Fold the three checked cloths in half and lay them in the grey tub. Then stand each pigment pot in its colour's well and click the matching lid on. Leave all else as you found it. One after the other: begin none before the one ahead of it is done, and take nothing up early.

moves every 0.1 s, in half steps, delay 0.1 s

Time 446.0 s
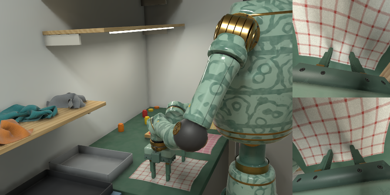C514 R526648544500600500410500543051e593588570 L507648504500600500590500457049e527577437

hold
hold
hold
R501506502502500499495 L502510499500500500495
R501506502502500499490 L502508499500500500490
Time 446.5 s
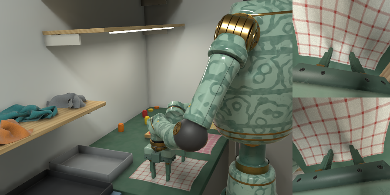C514 R526648543500600500410500543045e594589570 L507648504500600500590500457049e527577437

hold
R499506503500500500497 L502508499502500499497
hold
R501506502500500500494 L502508499500500500494
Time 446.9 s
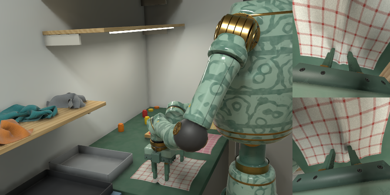C514 R526648543500600500410500543037e593589570 L507648504500600500590500457037e527577437

hold
R501506502500500500494 L500508500500500500493
hold
R501506502500500500493 L500508500500500500493
